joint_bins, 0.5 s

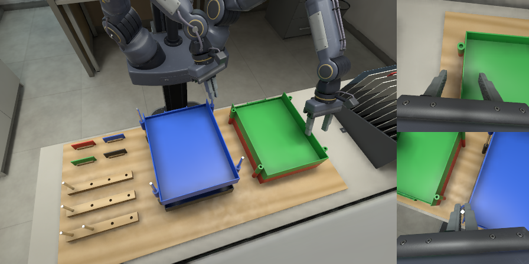R joints -38 30 3 112 -44 34 49, 419 48 218, 38 18 -91, 42 -91 -1, 6. L joints 19 39 -3 84 -14 27 -14, 600 393 127, 42 0 -91, 0 -100 0, 60. Torso joints 587. Base. Camera 861 -148 749, -50 17 -85, 28 96 3

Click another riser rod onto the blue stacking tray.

129 128 128 128 128 127 128 137 128 128 128 128 128 128 128 139 128 128 128 128
